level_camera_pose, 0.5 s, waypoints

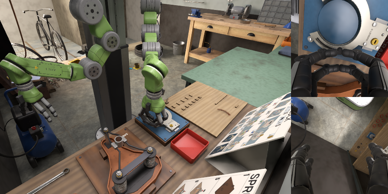R -502 520 583, 0 100 0, 96 0 -28, 126, tips 18 -74 147, 18 74 147, -18 74 147, -18 -74 147. L 36 511 520, 0 100 0, 84 0 -54, 7, tips 19 11 131, 18 -11 131, -18 -6 129, -18 6 129. Base. Camera 1365, 1 58 82, 100 -1 0
R374630396500600500596500472126t500500500i500500500m500500500r500500500 L509628380500600500584500446007t500500500i500500500m500500500r500500500 B500500500

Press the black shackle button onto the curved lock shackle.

R375630396500600500596500473126 L509628380500600500585500447012t500503501i500497501m500496500r500504500 B500499500
